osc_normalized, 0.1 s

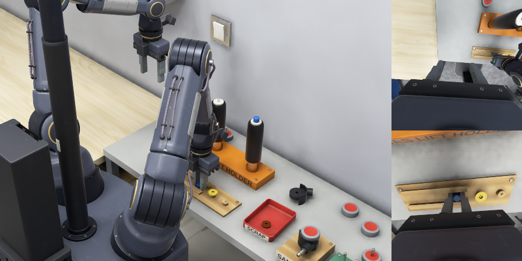R 402 -8 21, 0 0 -100, -1 -100 0, 17. L 442 236 285, 0 0 -100, -1 -100 0, 66. Base. Camera -648 -991 1240, 59 56 -58, 70 -72 1

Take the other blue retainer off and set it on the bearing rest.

[0.000, 0.000, 0.000, 0.000, 0.000, 0.000, 0.44, 0.000, 0.000, 0.000, 0.000, 0.000, 0.000, -0.19, 0.000, 0.000, 0.000]
